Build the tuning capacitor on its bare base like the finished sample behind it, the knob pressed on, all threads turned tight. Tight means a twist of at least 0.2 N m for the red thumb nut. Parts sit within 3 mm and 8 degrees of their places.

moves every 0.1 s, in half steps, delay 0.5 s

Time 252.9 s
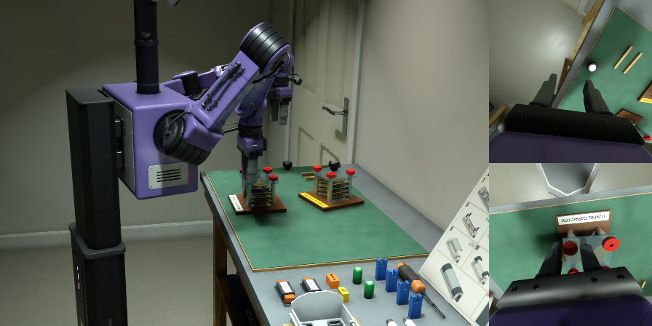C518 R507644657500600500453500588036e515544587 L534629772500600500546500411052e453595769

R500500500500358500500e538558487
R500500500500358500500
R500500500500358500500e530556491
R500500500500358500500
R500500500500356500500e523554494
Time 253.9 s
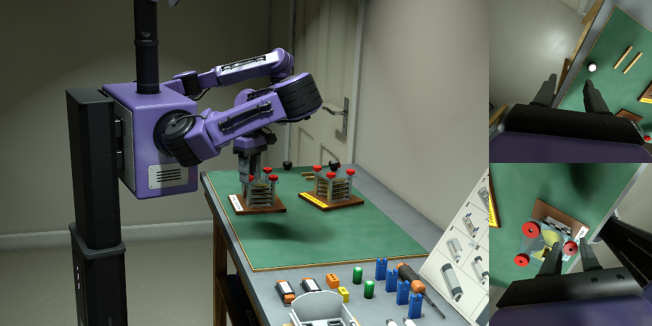C518 R507643657500600500453500412036e532569580 L534629772500600500546500411052e453595769

R500500500500358500500
R500500500502358501500e510548499
R500500500502358501500
R500502500500358500500e509552504
R500502500500382500500
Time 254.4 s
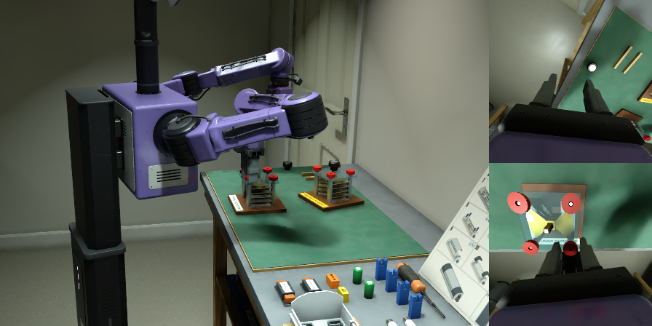C518 R507643657500600499556500417036e536579579 L534629772500600500546500411052e453595769

R498500499500428500500
R500500500500472500477
hold
hold
R500500500
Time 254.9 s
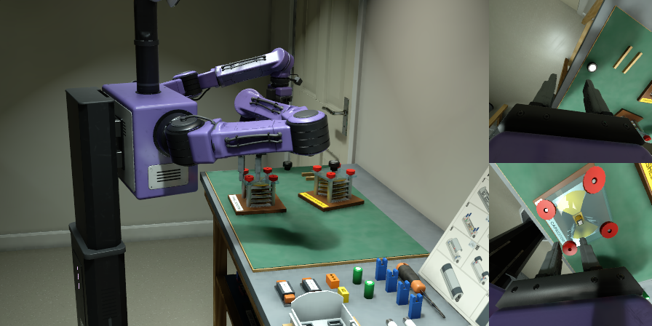C518 R507644657500600500600500508036e538589580 L534629772500600500546500411052e453595769

R500500500500526500500
R500500500501572498500
R500500500501614498500e494466498
R500500500500636500500
R500500500500642500500
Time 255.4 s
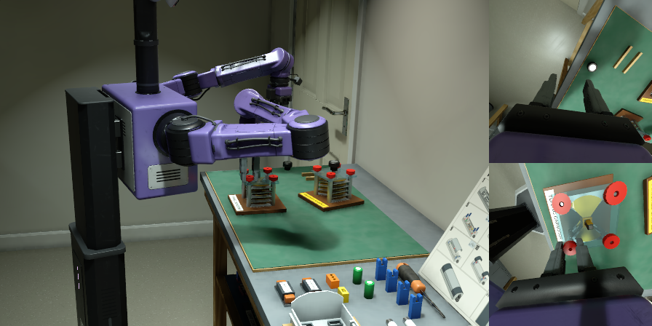C518 R506644657500600499598500521024e538590580 L534629772500600500546500411052e453595769

R500500500500642500500e488452499
R500500500500642500500
R500500500500644500500e487458501
R500500500500644500500
R500500500500644500500e483454503
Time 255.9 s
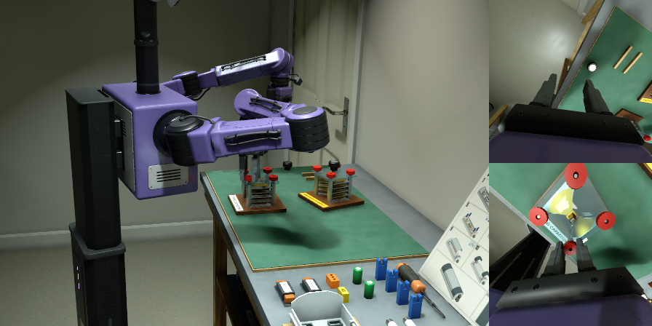C518 R506644657500600500585500447024e537583579 L534629772500600500546500411052e453595769

R500500500500642500500
R500500500500642500500e481454507
R500500500500642500500
R500500500500642500500e477452509
R500500500500642500500
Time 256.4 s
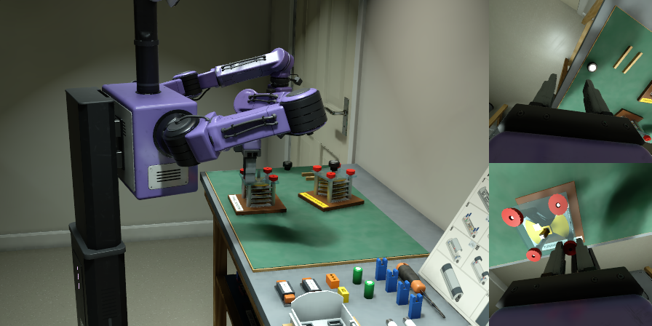C518 R506644657500600500492500400024e534573579 L534629772500600500546500411052e453595769

R500500500500642500500e469448511
R500500500500644500500
R500500500500644500500e463446516
R500500500499644502500
R500500500499642502500e455444521
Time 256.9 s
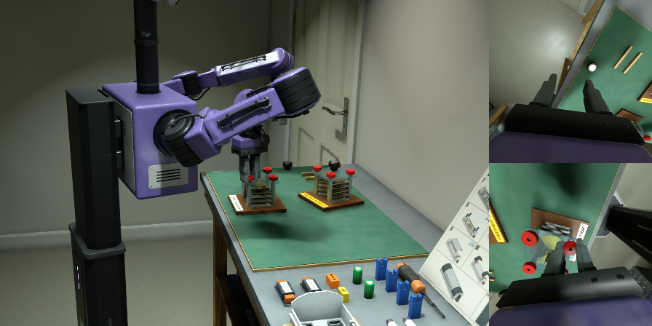C518 R506644657500600500408500460024e529562581 L534629772500600500546500411052e453595769

R500500500500642500500
R500500500500642500500e443442527
R500500500500642500500
R500500500500642500500e433446535
R500500500500616500500
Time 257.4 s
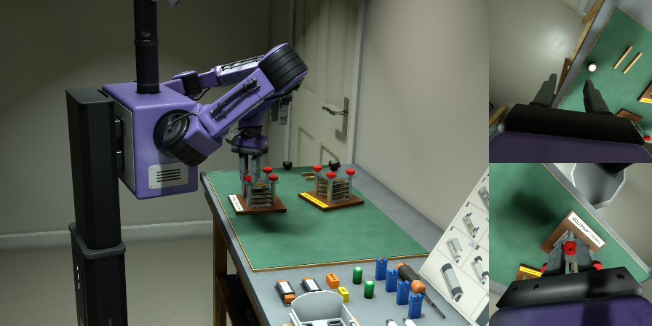C518 R506644657500600500422500562023e520549584 L534629772500600500546500411052e453595769

R500500500500570500500
R500500500500528500500
hold
hold
R500500500500500500513
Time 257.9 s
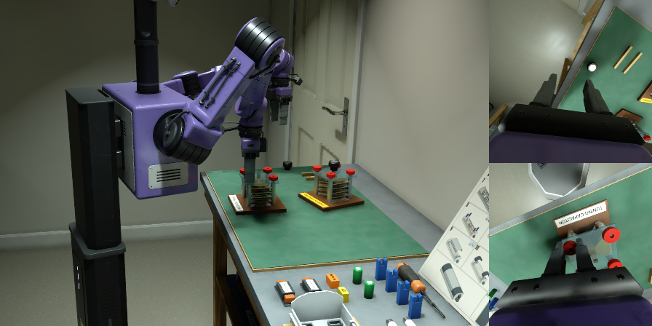C518 R507644657500600500516500599023e507537591 L534629772500600500546500411052e453595769

hold
hold
hold
R500500500500492500500
R500500500500452500500e529520486
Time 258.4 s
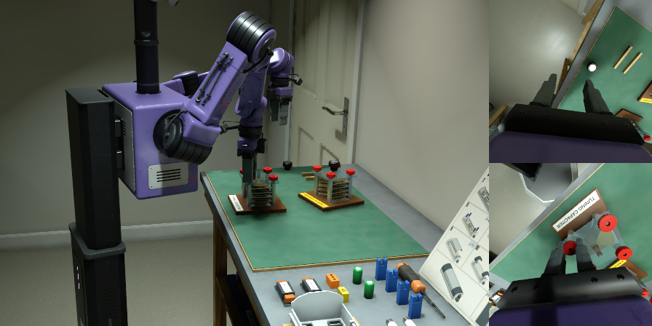C518 R507644657500600500528500596036e505535592 L534629772500600500546500411052e453595769

R500500500500408500500
R500500500500374500500e565552467
R501500498500364500500
R500500500500360500500e563560470
R500500500500360500500
R500500500500362500500e553562478
